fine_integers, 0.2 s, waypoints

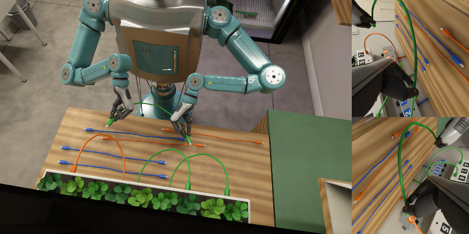R 450 -116 204, 60 -54 -59, 44 84 -31, 0, tips 13 36 125, 16 53 126, 6 45 63. L 459 180 161, 64 45 -62, -46 87 16, 0, tips 15 -36 125, 16 -55 126, 7 -45 65. Base. Camera 784 156 975, -44 -3 -90, -14 99 3
45022,-11609,20405,3760,22452,-6123,0,1328,3614,12501,1626,5332,12612,647,4501,6282,45878,17990,16136,-4627,22351,4391,0,1499,-3608,12478,1604,-5508,12617,663,-4469,6512,0,0,0

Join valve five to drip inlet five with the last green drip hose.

46021,-11341,23234,1603,22447,-6046,0,1635,5130,12023,1955,3717,12021,644,4504,6273,45804,14623,17741,-2695,22536,3879,0,1522,-4444,12250,1709,-4826,12375,664,-4466,6445,-19,-45,1
